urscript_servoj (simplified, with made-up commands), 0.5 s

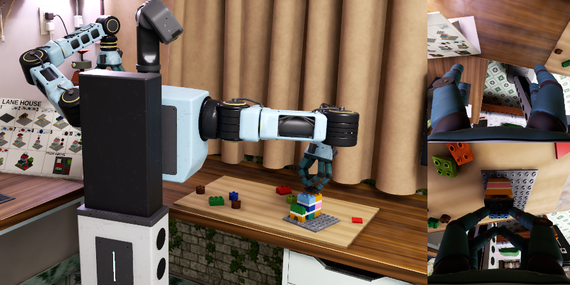R joints 87 84 -94 102 -77 98 -45, 357 -405 872, -30 16 -94, -46 -89 0, 28, tips 19 -22 131, 19 23 131, -19 7 126, -19 -7 127. L joints 126 62 -100 90 107 -112 120, 452 349 1106, 0 0 -100, 0 -100 0, 112, tips 19 66 131, 19 -66 131, -19 -66 131, -19 66 131. Torso joints 630. Base. Camera -1283 -651 1453, 91 32 -27, 33 -94 1
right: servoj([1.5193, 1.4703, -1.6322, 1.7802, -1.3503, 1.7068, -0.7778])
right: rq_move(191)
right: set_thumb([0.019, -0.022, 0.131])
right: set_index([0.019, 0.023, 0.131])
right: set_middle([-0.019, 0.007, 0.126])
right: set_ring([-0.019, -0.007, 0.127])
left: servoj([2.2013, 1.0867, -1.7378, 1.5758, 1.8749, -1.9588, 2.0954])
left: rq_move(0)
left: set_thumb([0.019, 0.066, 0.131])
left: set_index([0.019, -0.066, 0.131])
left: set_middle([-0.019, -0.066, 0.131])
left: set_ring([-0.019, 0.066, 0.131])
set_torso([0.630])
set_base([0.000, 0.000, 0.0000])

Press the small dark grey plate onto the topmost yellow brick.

right: servoj([1.5008, 1.4645, -1.6419, 1.7744, -1.3594, 1.6836, -0.7916])
right: rq_move(225)
right: set_thumb([0.019, -0.009, 0.127])
right: set_index([0.019, 0.003, 0.124])
right: set_middle([-0.019, 0.005, 0.125])
right: set_ring([-0.019, -0.004, 0.126])
left: servoj([2.2008, 1.0852, -1.7380, 1.5744, 1.8748, -1.9585, 2.0955])
